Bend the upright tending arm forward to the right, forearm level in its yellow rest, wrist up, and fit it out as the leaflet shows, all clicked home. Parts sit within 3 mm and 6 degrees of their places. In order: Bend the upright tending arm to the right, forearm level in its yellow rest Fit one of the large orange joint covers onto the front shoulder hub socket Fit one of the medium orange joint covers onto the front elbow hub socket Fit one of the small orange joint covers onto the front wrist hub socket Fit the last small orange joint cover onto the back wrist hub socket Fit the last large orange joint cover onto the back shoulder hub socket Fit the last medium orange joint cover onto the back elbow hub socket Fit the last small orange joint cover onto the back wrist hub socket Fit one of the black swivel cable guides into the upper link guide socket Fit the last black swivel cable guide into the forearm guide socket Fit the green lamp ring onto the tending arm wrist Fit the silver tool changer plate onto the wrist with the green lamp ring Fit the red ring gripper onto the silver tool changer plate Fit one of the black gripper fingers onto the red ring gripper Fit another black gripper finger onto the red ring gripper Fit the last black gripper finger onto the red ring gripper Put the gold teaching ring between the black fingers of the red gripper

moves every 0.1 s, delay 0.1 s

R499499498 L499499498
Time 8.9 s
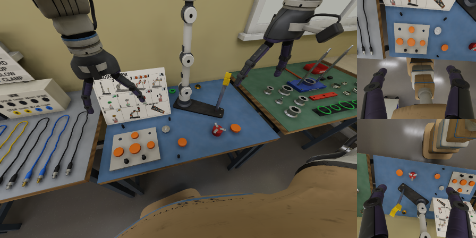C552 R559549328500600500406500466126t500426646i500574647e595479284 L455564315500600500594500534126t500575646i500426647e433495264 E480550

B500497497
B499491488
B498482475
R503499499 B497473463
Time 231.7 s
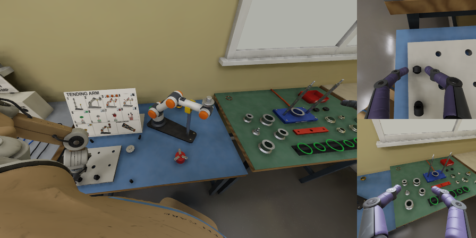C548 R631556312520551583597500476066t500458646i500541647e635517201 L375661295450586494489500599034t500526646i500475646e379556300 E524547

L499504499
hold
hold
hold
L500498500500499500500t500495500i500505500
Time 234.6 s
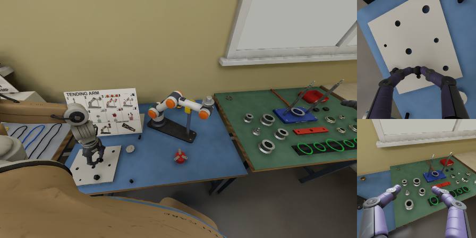C548 R631556312520551583597500476066t500458646i500541647e635517201 L398653320485599494527510596014t500515646i500484646e378549300 E524547

L530490529502514487500
L529489527503514488500
L529488528503514488500e507497510
L529487528504514488500
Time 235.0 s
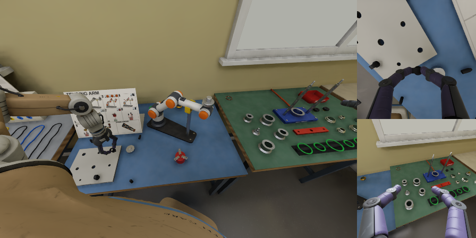C548 R631556312520551583597500476066t500458646i500541647e635517201 L412649333502600498548501588014t500515646i500484646e380548303 E524547

L529486528505515488500
L528486526506515489500
L528484526506514489500
L527483525507514489500
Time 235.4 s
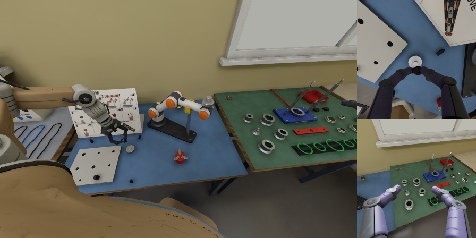C548 R631556312520551583597500476066t500458646i500541647e635517201 L425644346519598503565485575014t500515646i500484646e383548306 E524547

L526483525508514490500
L525482525508514490500
L525481525508514490500
L525480524509514491500
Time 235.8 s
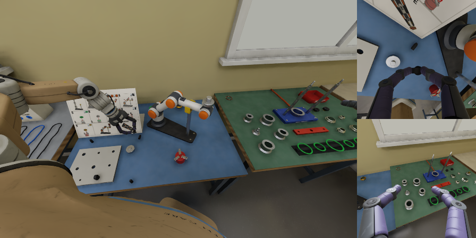C548 R631556311520551583597500476066t500458646i500541647e635517201 L436637357535594507575468557014t500515646i500484646e386548310 E524547

L524480523510514491500
L522479522510514491500
L521479522510513491500
L521479522511513492500
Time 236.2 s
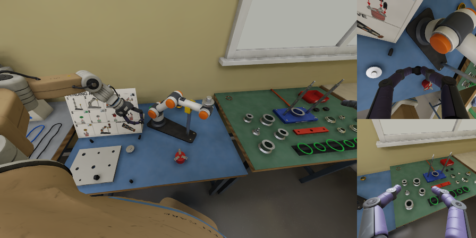C548 R631556311520551583597500476066t500458646i500541647e635517201 L447628368548587511580451535014t500515646i500484646e390547313 E524547

L521479521512513492500
L520478521512513492500
L519479520512513493500
L519478519512513493500
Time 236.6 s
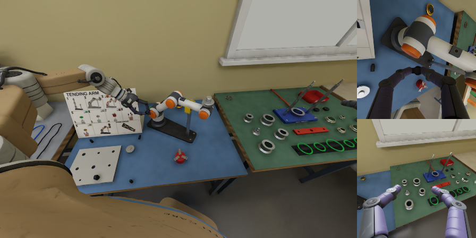C548 R631556311520551583597500476066t500458646i500541647e635517201 L456619377561578514578438509014t500515646i500484646e395547317 E524547

L517479518512512493500
L517478519513512492500
L517479518513512493500
L516479517513512493500
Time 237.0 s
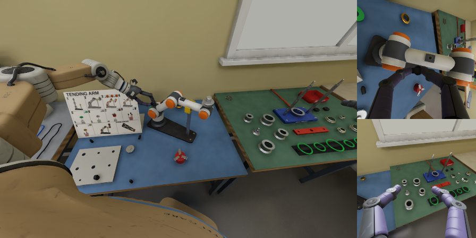C548 R631556311521551583597500476066t500458646i500541647e635517201 L464610386571569515570431483014t500515646i500484646e401546321 E524547

L513482514511511494500
L508488508507506497500
hold
hold
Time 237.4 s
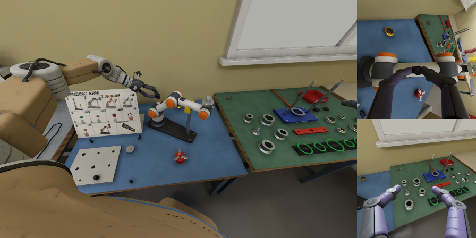C549 R630556311520551583597500476066t500458646i500541647e635517200 L468604391577562514563430466014t500515646i500484646e406545324 E524547

hold
hold
hold
L500499499503500504500
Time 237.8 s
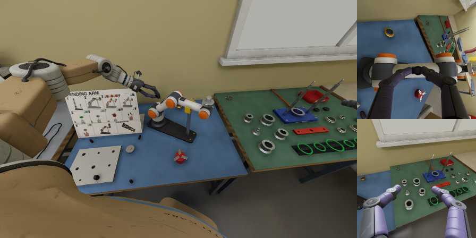C548 R630556311520551583597500476066t500458646i500541647e635517200 L468604391577562515563430466014t500515646i500484646e406545324 E524547

L501498498505500509500
L502498498507500512500
L502498498508499514500
L502498498507499513500
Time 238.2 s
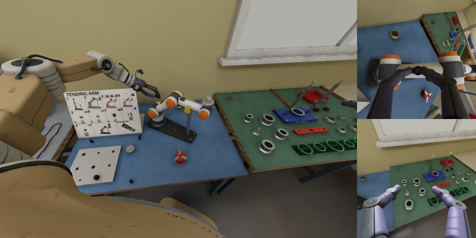C548 R630556311520551583597500476066t500458646i500541647e635517201 L469605391566572522573445460014t500515646i500484646e404542323 E524547

L501498498506500511500e503489502
L500498498504500507500
hold
hold
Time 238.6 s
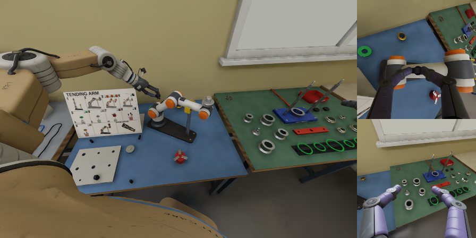C548 R630556311520551583597500476066t500458646i500541647e635517201 L469605391558577526579455457014t500515646i500484646e404539323 E524547

L500498499
L501499499
L504502497501500502500
L507505495501500503500
L507505495
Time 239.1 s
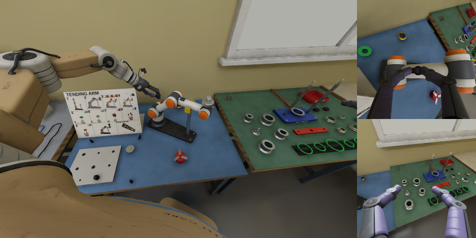C548 R630556311520551583597500476066t500458646i500541647e635517201 L470606391557578527579457457014t500515646i500484646e405539323 E524547

L506503496501500501500
L504503496
L503503496
L502501497
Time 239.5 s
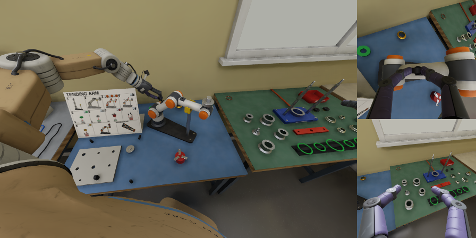C548 R630556311520551583597500476066t500458646i500541647e635517201 L472608390556579527580458457014t500515646i500484646e405540323 E524547

hold
hold
L502501497t500491497i500515494
L504503496t500489495i500519492
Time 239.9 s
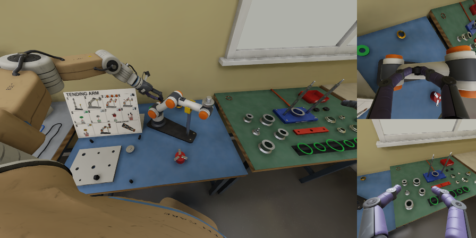C548 R630556311520551583597500476066t500458646i500541647e635517200 L473609389556579527580458457014t500515646i500484646e405540323 E524547

L504502497t500488495
hold
Lt500490496
hold
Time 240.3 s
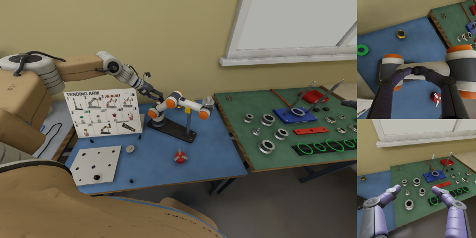C548 R631556311520551583597500476066t500458646i500541647e635517201 L473609389556578528580458457014t500514645i500484646e405541324 E524547

L502500498
L500499499
L499497499
L499497500
hold
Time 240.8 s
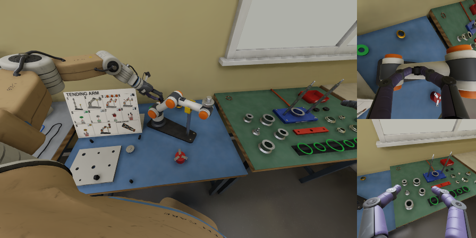C548 R631556311520551583597500476066t500458646i500541647e635517201 L473609389556579527580458457014t500515645i500484646e405540323 E524547

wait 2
L500497499t500492497i500515494
Lt500497499i500505498
L500497499500500500500t500501500i500499500
Lt500503500i500497500
Lt500505500i500495500
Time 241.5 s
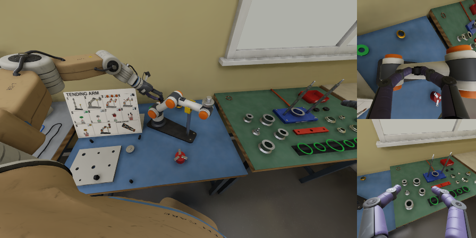C548 R630556311520551583597500476066t500458646i500541647e635517201 L473609389556579527580458457018t500517646i500482647e405540323 E524547

Lt500512500i500489500
Lt500510500
Li500493500
Li500498500
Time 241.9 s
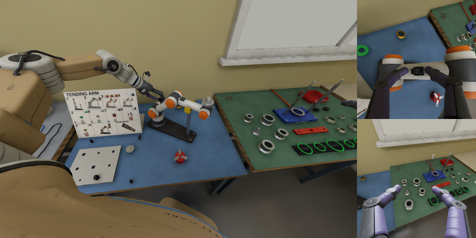C548 R630556311520551583597500476066t500458646i500541647e635517201 L473609389556579527580458457038t500528646i500472647e405540323 E524547

L499499499
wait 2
L499498498
L497495499
L495492500
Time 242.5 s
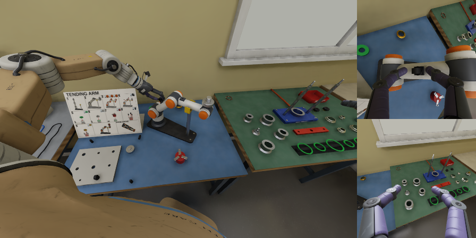C548 R630556311520551583597500476066t500458646i500541647e635517201 L472608389556579527580458457039t500528646i500472647e405540323 E524547

L493490499
L492490499
L492490499500499500500
L490491497499496501500
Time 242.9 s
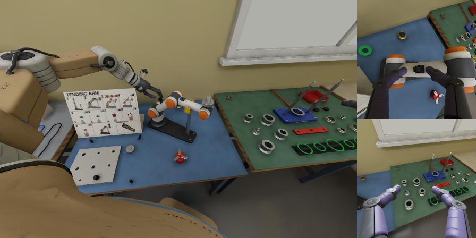C548 R630556311520551583597500476066t500458646i500541647e635517201 L469605390555579527580458458039t500528646i500472647e403538322 E524547

L487494492498492501500
L486499487496488501500
L484505483494485501500
L484509481493484501500
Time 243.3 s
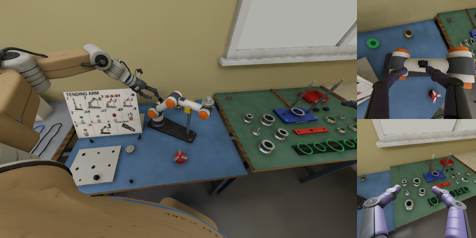C548 R630556311520551583597500476066t500458646i500541647e635517201 L463605385549581532587457474039t500528646i500472647e397538319 E524547

L484513480493483501500
L485515479492483502500
L484516478492484502500
L484517478492484502500
